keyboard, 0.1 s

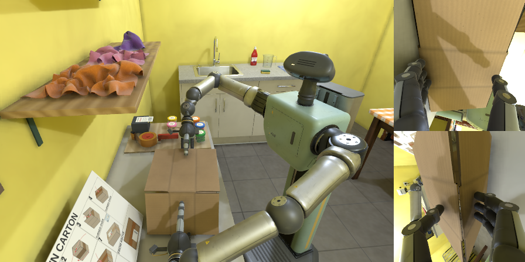R -54 611 839, -1 65 -76, 1 76 65, 60, tips 0 -40 145, 23 36 146, 0 37 147, -23 37 146. L -61 702 540, 2 19 98, 0 -98 19, 126, tips 0 75 145, 23 -73 147, 0 -73 147, -23 -66 149. Base. Camera 786, 0 50 87, 100 1 0

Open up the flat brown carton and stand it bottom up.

R> f1 s5 k5 x1 middle 0 1 0 L> r1 s3 i2 middle 0 -1 -1 ring 0 -2 -1
